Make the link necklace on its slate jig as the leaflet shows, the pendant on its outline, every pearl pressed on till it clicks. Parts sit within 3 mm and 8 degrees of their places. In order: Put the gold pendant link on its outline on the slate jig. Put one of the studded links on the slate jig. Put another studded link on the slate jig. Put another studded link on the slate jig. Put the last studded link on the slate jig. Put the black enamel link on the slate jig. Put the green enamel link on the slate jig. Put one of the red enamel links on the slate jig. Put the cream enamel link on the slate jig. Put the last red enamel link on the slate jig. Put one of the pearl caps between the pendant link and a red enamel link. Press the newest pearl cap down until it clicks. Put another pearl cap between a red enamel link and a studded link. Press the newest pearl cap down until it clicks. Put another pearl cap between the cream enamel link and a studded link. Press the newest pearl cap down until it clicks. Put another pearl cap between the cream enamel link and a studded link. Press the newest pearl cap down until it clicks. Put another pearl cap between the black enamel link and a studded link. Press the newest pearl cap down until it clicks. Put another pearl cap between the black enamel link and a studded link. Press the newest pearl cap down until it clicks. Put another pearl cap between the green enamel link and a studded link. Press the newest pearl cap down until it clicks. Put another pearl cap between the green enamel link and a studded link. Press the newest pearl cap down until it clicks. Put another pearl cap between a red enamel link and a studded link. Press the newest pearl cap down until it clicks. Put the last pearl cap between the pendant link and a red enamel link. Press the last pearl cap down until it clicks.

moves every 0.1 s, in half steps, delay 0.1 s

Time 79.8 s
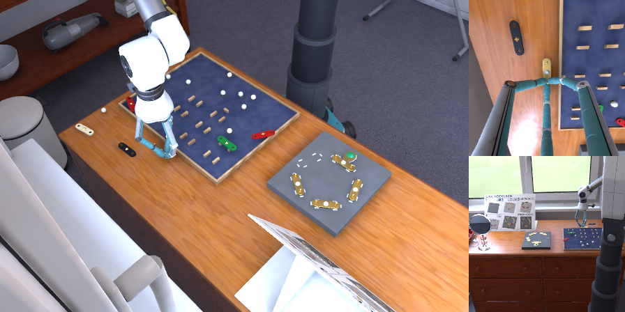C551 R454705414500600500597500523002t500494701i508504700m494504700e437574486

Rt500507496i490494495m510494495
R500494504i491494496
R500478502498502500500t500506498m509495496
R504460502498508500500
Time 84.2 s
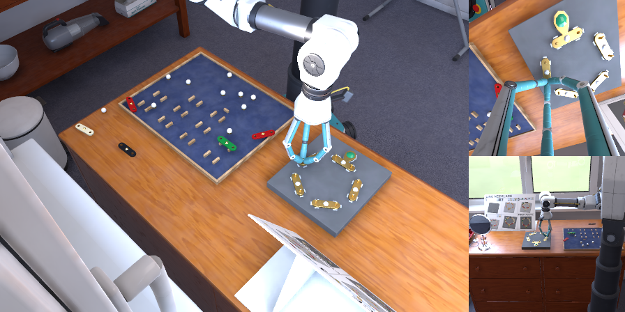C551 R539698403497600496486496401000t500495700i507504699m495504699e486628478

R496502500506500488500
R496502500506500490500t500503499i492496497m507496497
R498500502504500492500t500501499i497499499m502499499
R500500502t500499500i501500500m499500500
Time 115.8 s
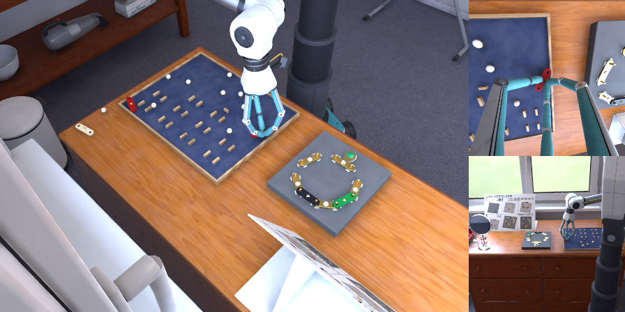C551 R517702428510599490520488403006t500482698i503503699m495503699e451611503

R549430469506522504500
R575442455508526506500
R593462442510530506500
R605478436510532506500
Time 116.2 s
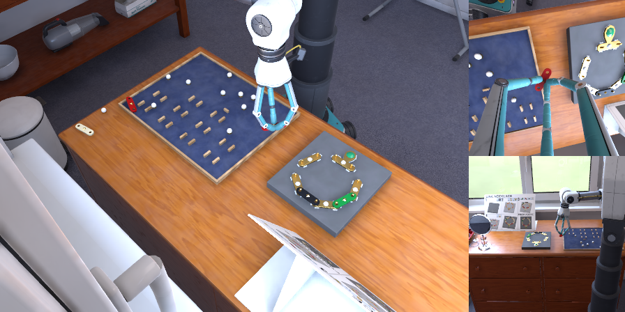C551 R525691423507599493507492401006t500482698i503503699m495503699e455614496

R607486432510534506500
R609492434510532504500
R601496438510530504500
R591504446508526502500
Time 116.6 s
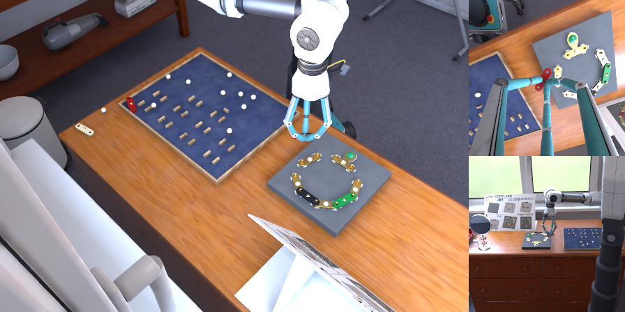C551 R543690411503600498488499401006t500482698i503503699m495503699e476625482

R569512459506520502500
R542522475504514502500
R520524490
hold
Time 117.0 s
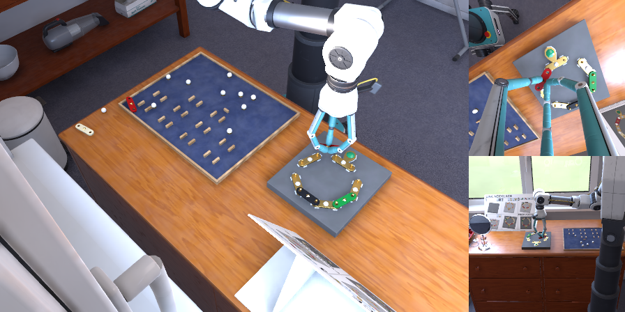C551 R553692405502600502477503403006t500482698i503503699m495503699e493628473

hold
hold
hold
hold
R500504500502490504500
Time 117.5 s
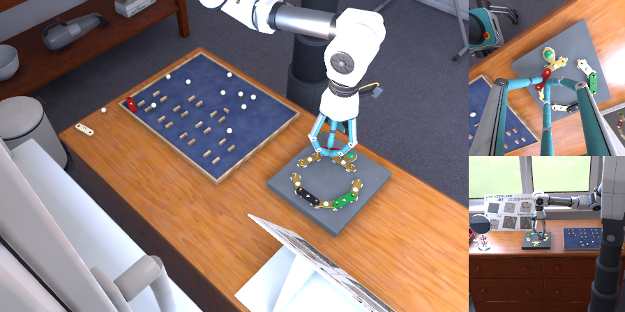C551 R554694404501600502476503403006t500482698i503503699m495503699e494628473

R502508500504484508500
R502510500506484506500
R504510500
R502512504502496502500
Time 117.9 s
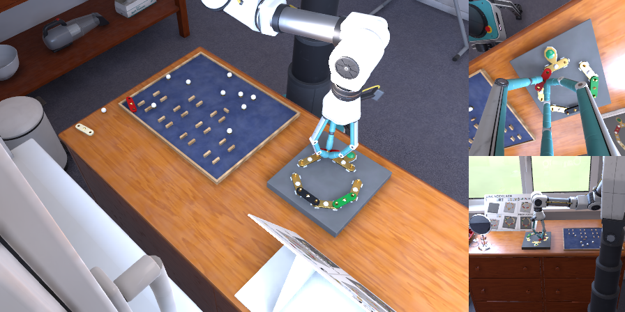C551 R554696404498600505483505402006t500482698i503503699m495503699e496627471

R502510504
R500510502
R500510502
Rt500506498i493495496m507496496
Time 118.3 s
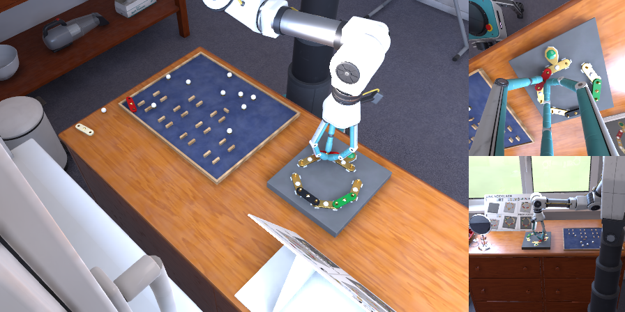C551 R554698404497600505484505401006t500482698i503503699m495503699e497627471

R502502502t500499500i507503499m494503499
Rt500495501i516508501m486508501
R502498502t500494501i516509501m485508501
Ri510506501m490506501
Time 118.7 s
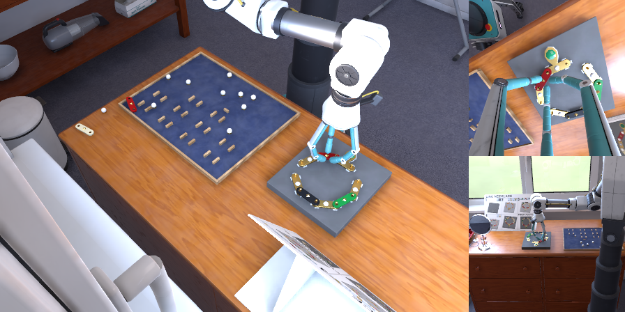C551 R554699404498600505484505401022t500479699i514508699m486508699e497628471

hold
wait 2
R500496506
R502496510
hold
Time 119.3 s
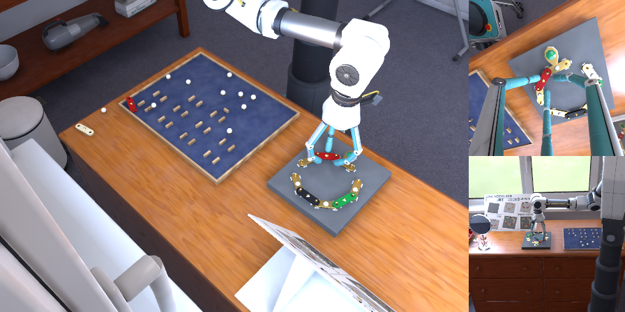C551 R554699404498600505484505401034t500477699i520511699m480512699e497628471

hold
R500496504
hold
hold
hold
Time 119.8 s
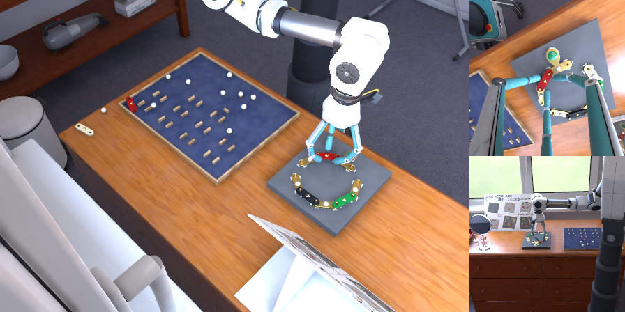C551 R554699405498600505484505401034t500477699i520511699m480512699e497628471

R498476502
R490456504500502500500
R456452511498504500500
R416466521498506500500
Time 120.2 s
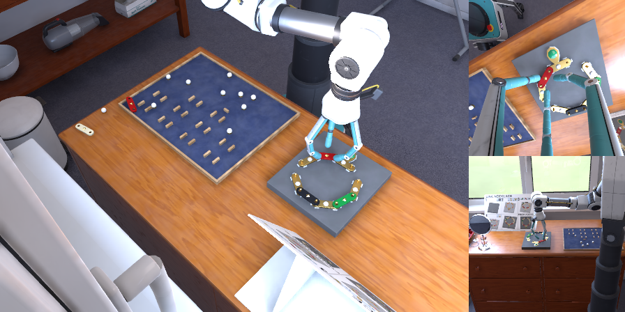C551 R553695405498600505484505401034t500477699i520511699m480512699e496627471

R382482528498508500500
R369490532500510500500
R367494532500510500500
R365496532498512500500
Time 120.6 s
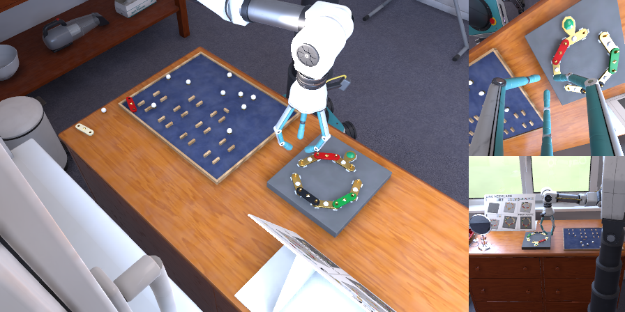C551 R534692409498600504479504402034t500477699i520511699m480512699e481625478

R365498532498512500500e397454560
R365498532498512500500
R367496532498510500500
R367496532498510500500
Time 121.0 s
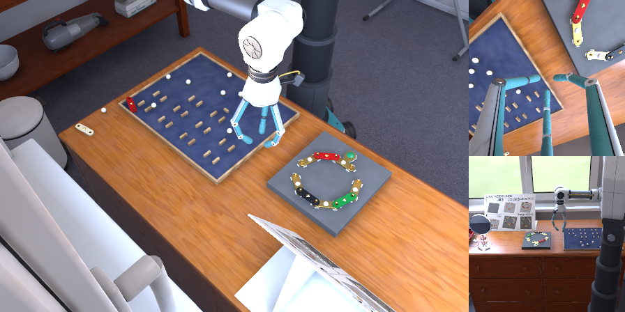C551 R510692414499600503472503404034t500477699i520511699m480512699e464618488

R365496532498510500500
R365496532500512500500
R365496532498512502500
R365496532498512502500
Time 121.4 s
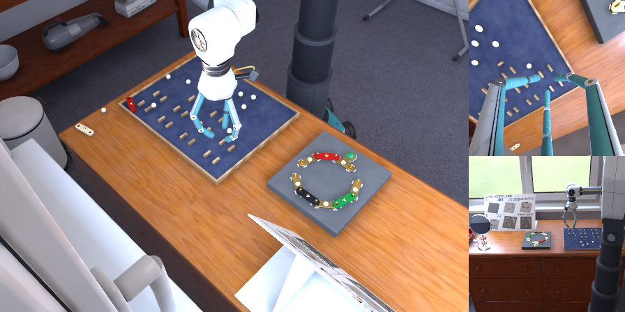C551 R487692420500600503466502406034t500477699i520511699m480512699e450610500

R367498534498512502500
R365498532498512502500
R365498532498512502500
R365498532498512502500
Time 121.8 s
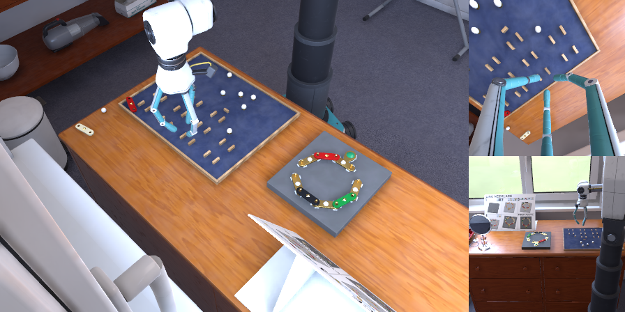C551 R464692425500600501459501409034t500477699i520511699m480512699e443604511

R365496534498512502500
R365496534498512502500
R365498534498512502500
R365498532498510502500
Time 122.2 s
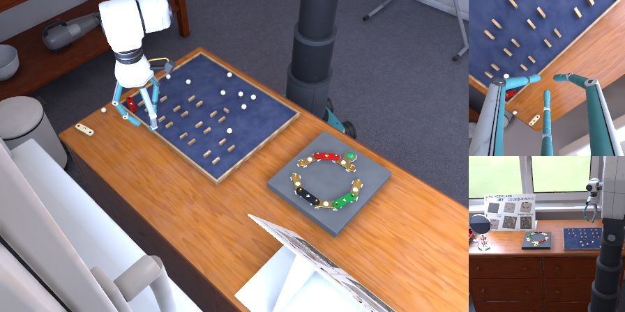C551 R440692430500600500453500412034t500477699i520511699m480512699e440600520

R367498532500510502500
R367498532500510502500
R366502530498512502500
R370510530498510502500
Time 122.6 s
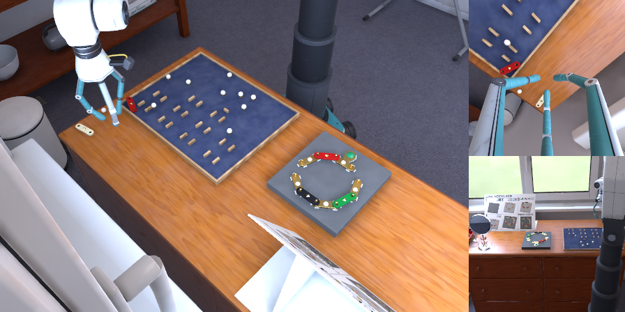C551 R417692435500600500448499415034t500477699i520511699m480512699e439598523

R386528528498510502500
R410542521498508502500
R444548515
R472544508500504502500
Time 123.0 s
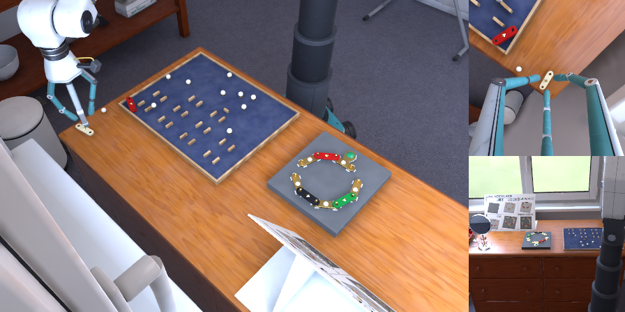C551 R398697439500600499443499418034t500477699i520511699m480512699e439597521

R492528504
hold
hold
hold
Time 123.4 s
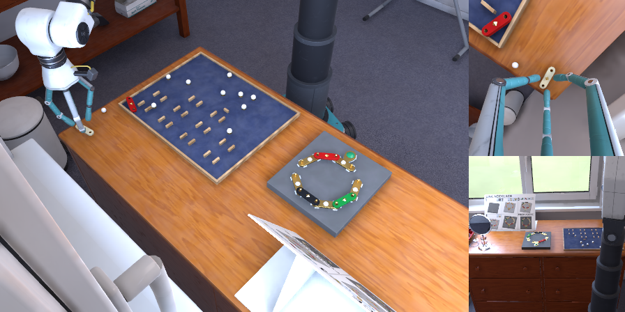C551 R395702440499600499442499419034t500477699i520511699m480512699e440599518

hold
hold
hold
R506496500
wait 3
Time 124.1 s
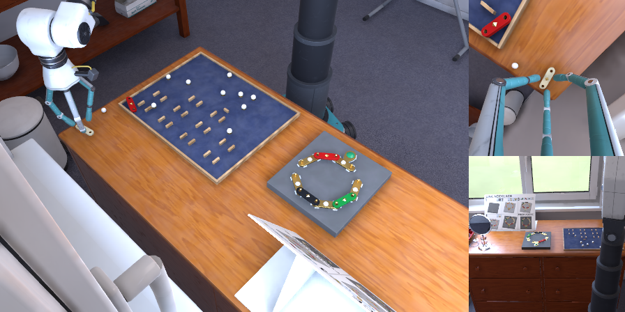C551 R395702440499600499442498419034t500477699i520511699m480512699e440599518

hold
R502504498500496498500
R500510494502492498500
R498514492
R500512496
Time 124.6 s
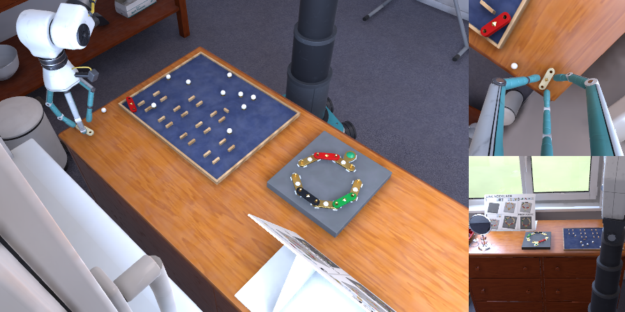C551 R396703439500600499443499418034t500477699i520511699m480512699e440599516

R502510500
R504506502
R504504502
hold
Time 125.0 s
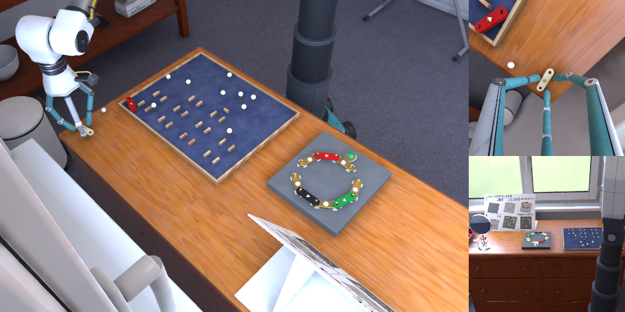C551 R395706438500600500445500417034t500477699i520511699m480512699e441600514

hold
Rt500502500i498499500m502499500
Rt500504500i496498500m504498500
Rt500504500
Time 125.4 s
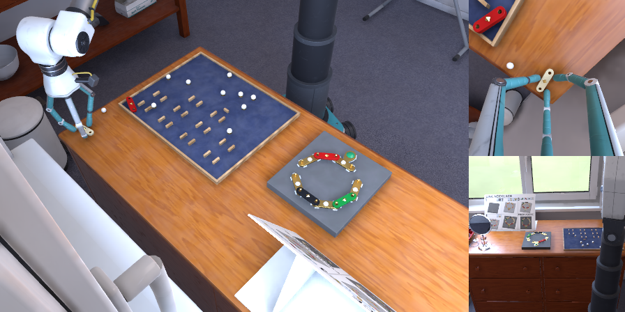C551 R395706438500600500445500417032t500478699i519511699m481511699e441600514

Rt500504500i496498500m504498500
Rt500504500i496498500m504498500
Rt500499500
Rt500499500i496497500m504497500
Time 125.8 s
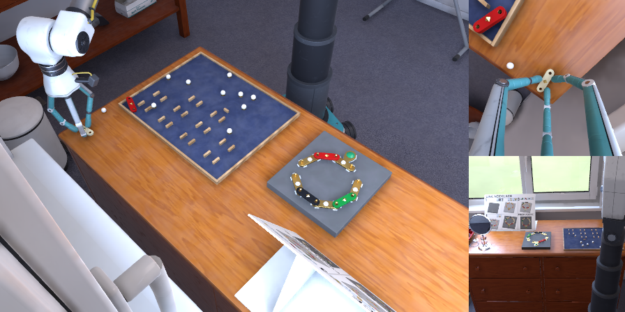C551 R395706438500600500445500417023t500482700i514509699m485509699e441600514

Ri496497500
Ri496497500m504497500
Ri496497500m504497500
Ri496497500m504497500
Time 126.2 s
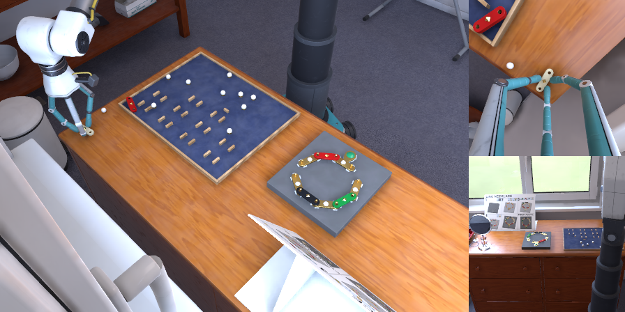C551 R395706438500600500445500417018t500479700i511507700m489507700e441600514

Ri495497500m504497500
Ri495496500m505497500
Ri495496500m505496500
Ri494496499m505496499
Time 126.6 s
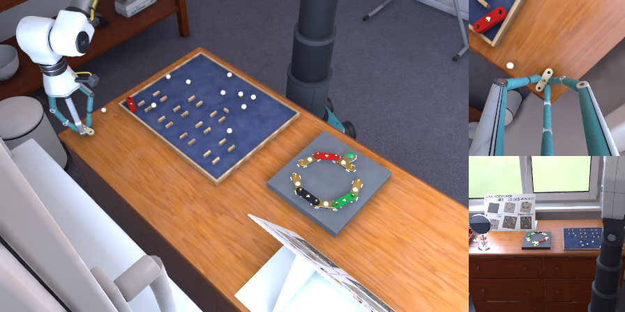C551 R395706438500600499445499417013t500479700i507505701m493505700e441600514

Rt500505498i494496497m505496497
Rt500509497i491493495m509494495
hold
hold
Rt500506499i491494496m509495496
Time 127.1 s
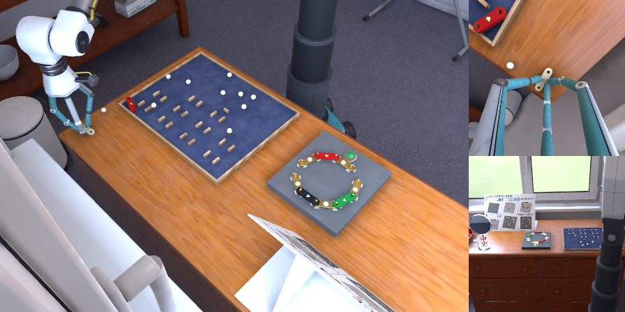C551 R395706438500600500445500417006t500483698i505503699m496503699e441600513

R502496504t500507499i489494496m510494496
R504480504500502500500t500508498i488493494m511493495
R508460502500506500500t500509497i487492493m513492494
R530436494500514500500t500510497i486491493m514492494e486480516
R556422487500522500500
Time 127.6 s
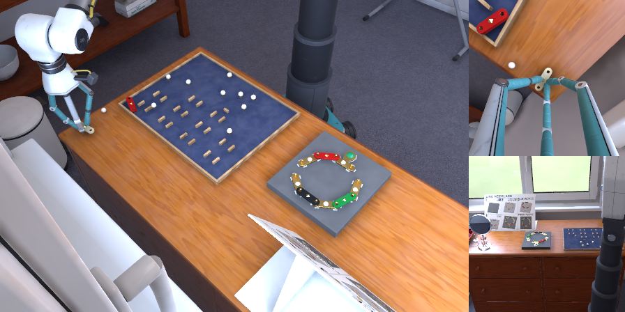C551 R395705438500600500444500417006t500483699i504503699m496503699e440599515

R588430477500528500500
R612446472500532500500
R625468466500534498500
R631482466500536498500
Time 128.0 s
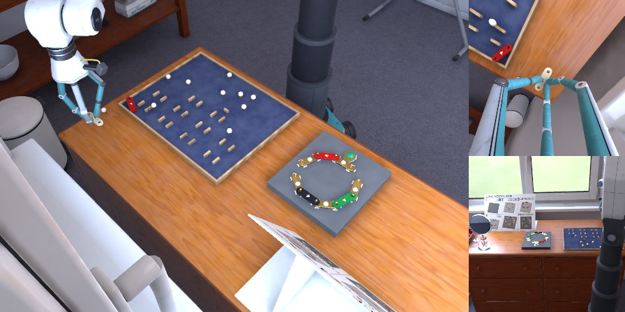C551 R407693435499600499432499427006t500482699i504503699m496503699e439598521

R631490464500538498500
R631494464500538498500
R631496464500540500500e525536470
R633496464500540500500e527536464
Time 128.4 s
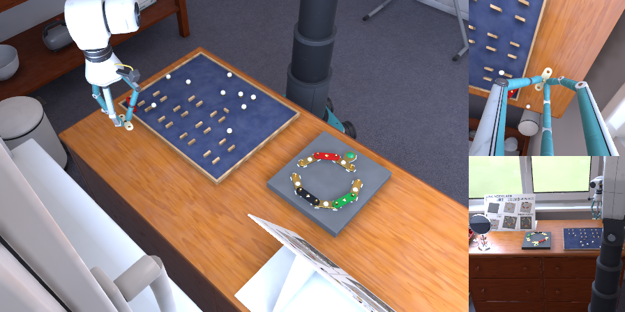C551 R430691429500600500418500443006t500482699i504503699m496503699e443604520

R633498464500540498500
R633498464500540498500
R631498464500540498500
R631496464500540498500
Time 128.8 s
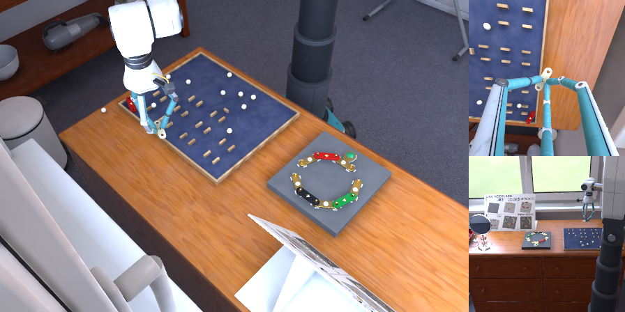C551 R452691422500600500407500464006t500482699i504503699m496503699e448611515

R633496464500540498500
R631496464500540498500
R631496464500540500500
R631496464498540500500
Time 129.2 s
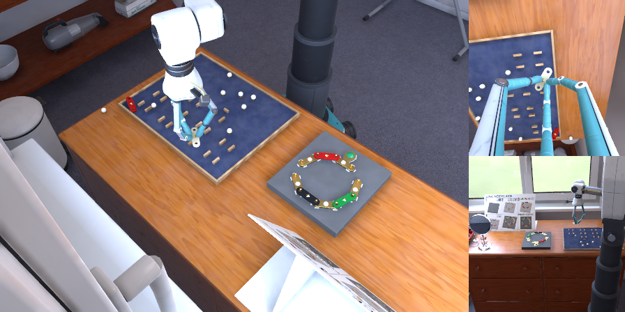C551 R474691416500600500401500487006t500482699i504503699m496503699e458620506

R633498466498538500500
R633498466500538500500e583540445
R631496466500538500500
R631496464500538500500
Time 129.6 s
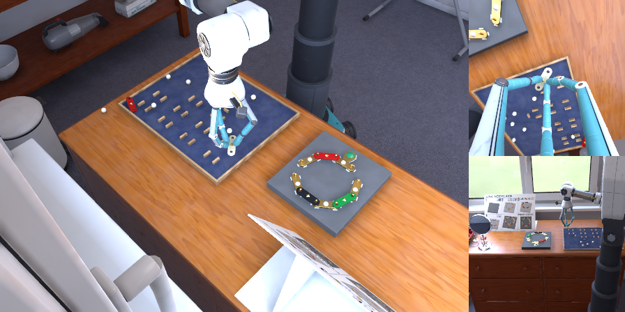C551 R497691409500600500401500511006t500482699i504503699m496503699e472628497

R631496466498536500500
R629496466498534500500
R618498470498532500500
R604500472498526500500e579510459
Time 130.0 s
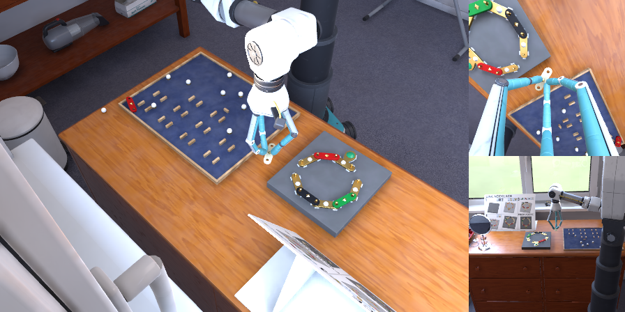C551 R519691403500600500405500532006t500482699i504503699m496503699e489634488

R574510483500518500500e554504473
R544518491500512500500
R518518498
hold
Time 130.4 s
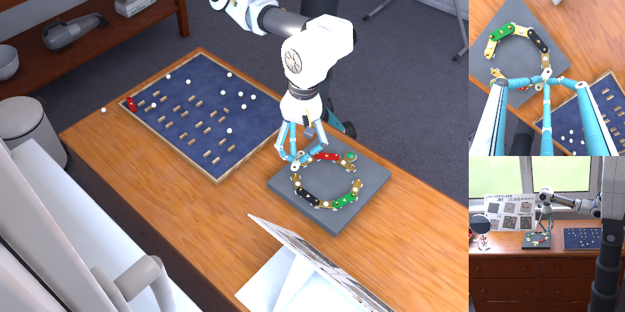C551 R533692399500600500410500543006t500482699i504503699m496503699e500635483

hold
hold
hold
hold
hold
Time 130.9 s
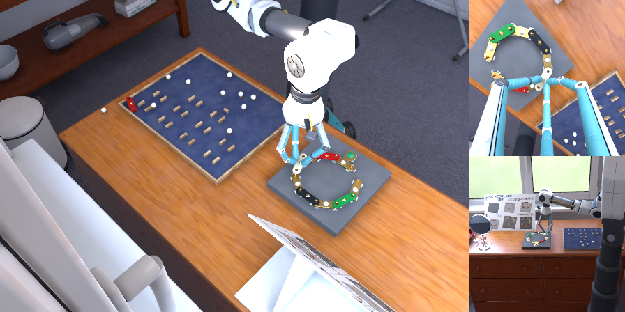C551 R534694398500600500411500545006t500482699i504503699m496503699e501636483

R498496504
hold
hold
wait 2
R500504504498500498500
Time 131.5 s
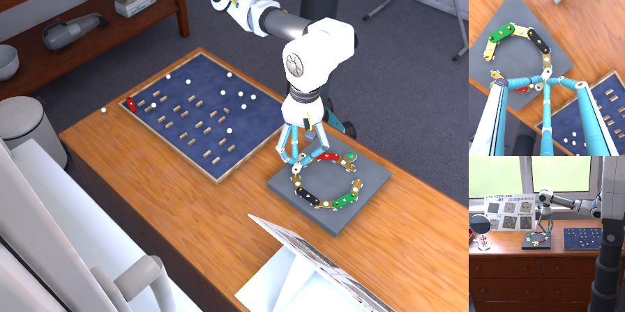C551 R534694399500600500411500545006t500482699i504503699m496503699e501636483

R500510504494498496500
R500514504
R502512504
R502512502
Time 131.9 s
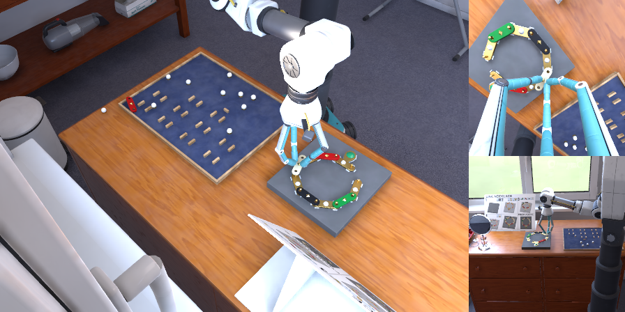C551 R534695399502600498410502544006t500482699i504503699m496503699e500636485

R502512502
R502512502
R500510502
Rt500507498i493496496m507496496
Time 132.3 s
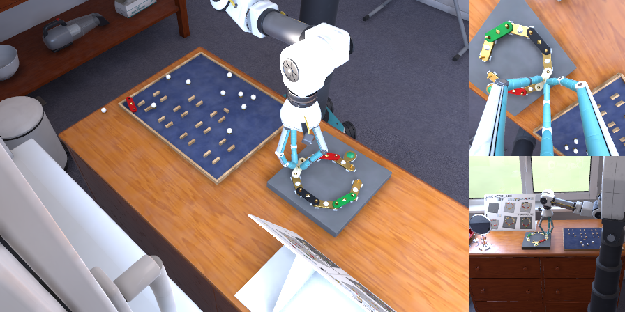C551 R534698399502600497410503544006t500482699i504503699m496503699e500636486

Rt500499500i506503499m494503499
Rt500495501i515508501m485508501
R502498504t500494501i515508501m485509501
Ri510506501m490506501
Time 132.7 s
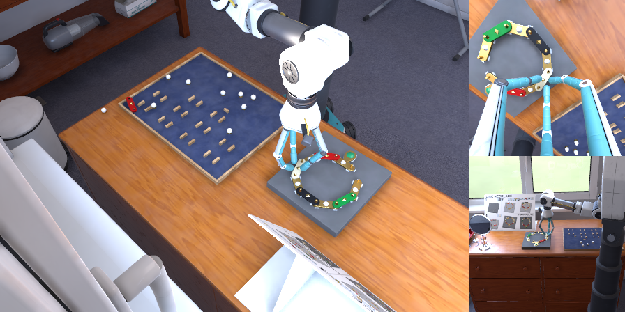C551 R534699399502600497410503544022t500479699i514508699m486508699e500637486

hold
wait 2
R504496500
R506494498
hold
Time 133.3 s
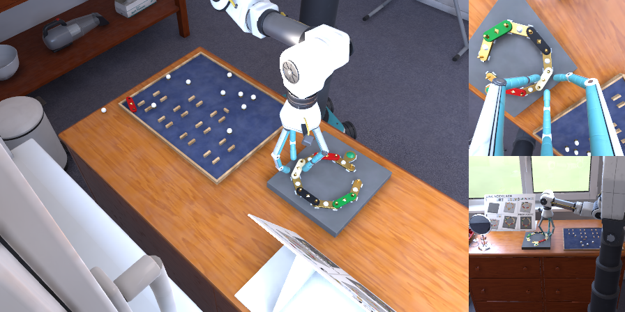C551 R534699399502600497410503544034t500477699i520512699m480512699e500637486

R504496502
hold
hold
hold
R500476504i501500500m499500500
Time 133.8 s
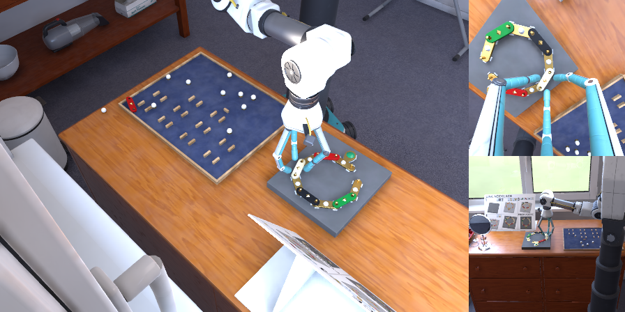C551 R535699398502600497410503544034t500477699i520512699m480512699e501637485

R492458508500496500500
R460452525502490502500e458492507
R427464543504484504500e432490525
R401480560504478506500e413486543
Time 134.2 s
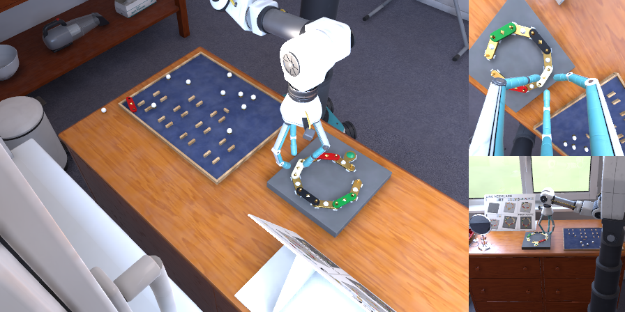C551 R533694400502600498409502542034t500477699i521512699m479512699e499636486

R389490568504476506500e407484554
R385496570504474508500e405478560
R383496570506474508500e405472562
R385496570506472510500e407466562
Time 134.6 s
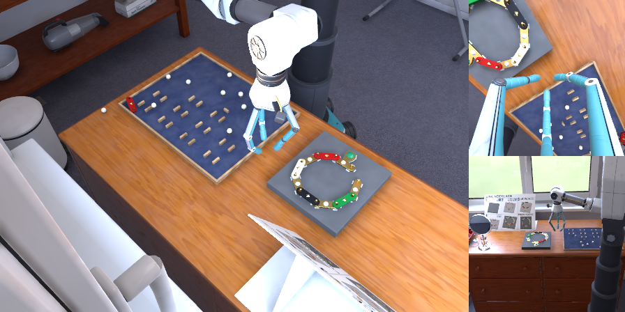C551 R514692410498600500405498530035t500477699i521512699m479512699e483634495

R385496570504472510500e409462566
R385498570504472510500e413458569
R383498570504472510500e417452571
R383498570504472510500e421448573
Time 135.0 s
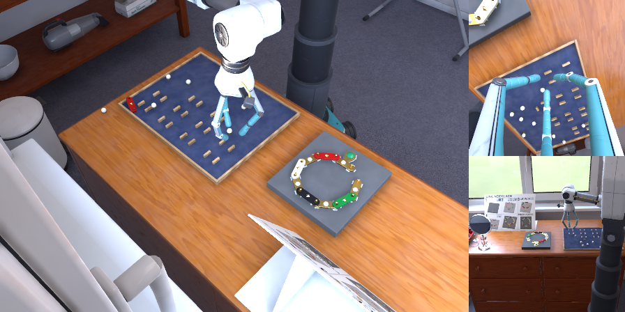C551 R494692422493600501401493513035t500477699i521512699m479512699e468628507

R383498572502472510500
R385496572502472510500
R385496572502472510500
R385496570502472510500
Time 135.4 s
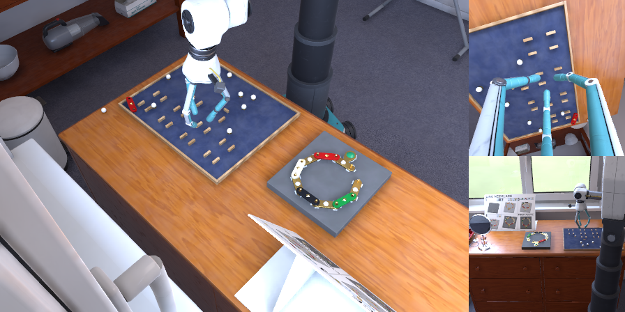C551 R473692434487599501401487497035t500477699i521512699m479512699e455619520

R385498572502472512500e453436583
R383498572500472512500e459434583
R383498572500472510500e467436583
R383500572500474510500e479444584
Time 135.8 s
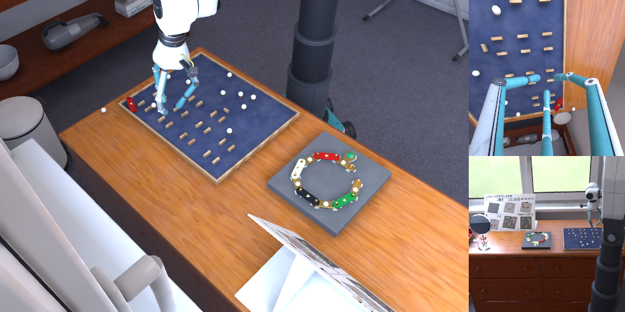C551 R456692444482598500403482482035t500477699i521512699m479512699e447609535

R387502570498474510500e505474586
R397512562498476510500e531508579
R415524553498480508500e537520561
R443534537500486506500e527518534
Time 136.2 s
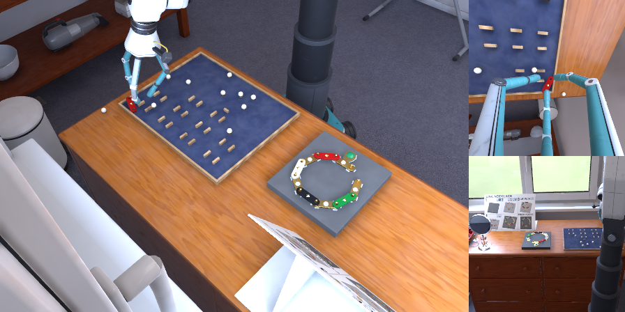C551 R433692457477597495409477466035t500477699i521512699m479512699e447603550

R468538521500492506500e514512512
R488528506500496504500
R498514502
hold
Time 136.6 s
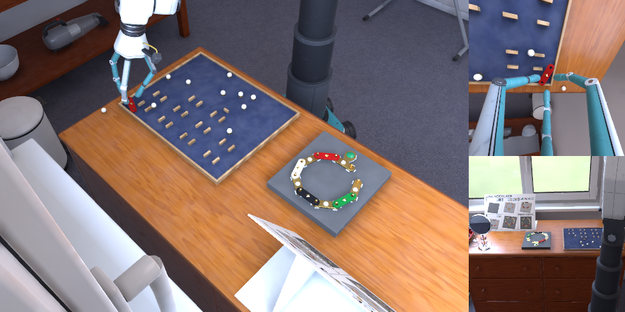C551 R425698461475597494412475460035t500477699i521512699m479512699e451606555

hold
R502498500
hold
R502498498
R504498496
hold
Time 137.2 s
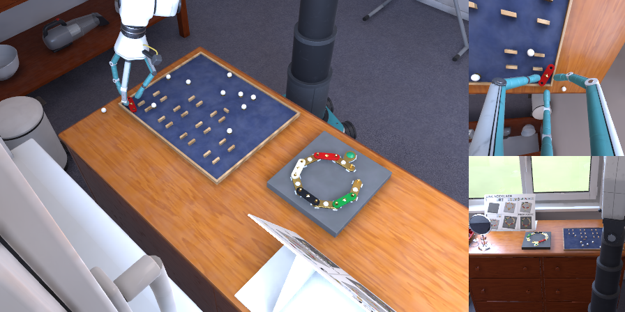C551 R425699461474596494412474460035t500477699i521512699m479512699e451606555

hold
hold
R498504502496498492500
R494512502494496484500e510508508
R492516502494496486500e518518506
